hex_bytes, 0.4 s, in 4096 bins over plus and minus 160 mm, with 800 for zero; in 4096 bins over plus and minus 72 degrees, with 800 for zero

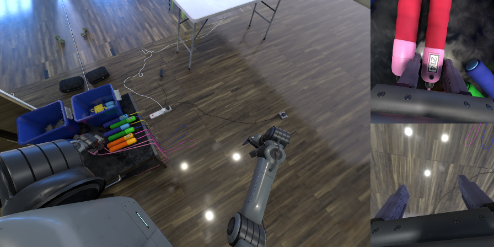R 364 731 174, 0 100 0, -73 0 68, 94. L -562 884 239, -30 94 16, 48 0 88, 44. Base. Head 43 66. Camera 900, 0 91 41, 100 0 0

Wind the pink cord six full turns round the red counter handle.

800800800800800800000800800800800800800CA5800800800800800
